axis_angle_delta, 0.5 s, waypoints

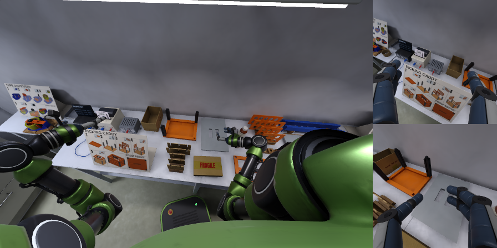R 471 -354 218, 84 15 -52, 19 -98 3, 46, tips 0 -32 145, 12 31 147, -12 31 146. L 524 333 489, 84 0 -54, 0 -100 0, 126, tips 0 75 145, 12 -74 147, -12 -74 147. Base. Camera 103 -17 922, 57 -14 -81, -24 -97 0

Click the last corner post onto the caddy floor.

right position: -9.4 -18.7 -0.1; rotation: -0.01 0.02 -1.00 27.2; gripper: 4.6; thumb: 0.0 0.0 0.0; index: 0.0 0.0 0.0; middle: 0.0 0.0 0.0
left position: 0.0 0.0 0.0
base: 0.0 0.0 0.0
